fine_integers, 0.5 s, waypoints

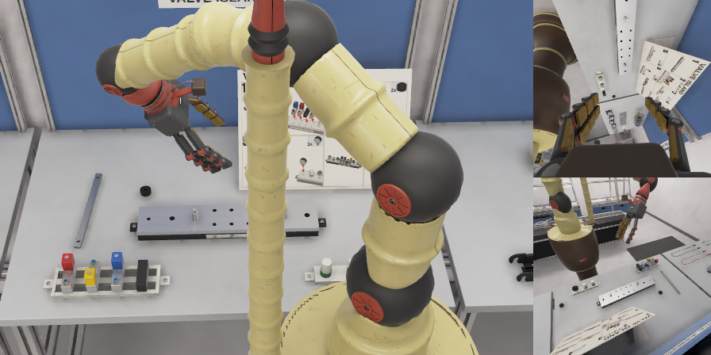R 466 238 380, 18 -57 -81, 97 -3 24, 92. Base. Camera -616 262 1386, 69 -8 -72, -10 -99 1
46615,23797,37973,18926,16982,-3453,9197,0,0,0

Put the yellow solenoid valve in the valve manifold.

45210,42690,38538,21691,19917,-1494,9197,14,13,0
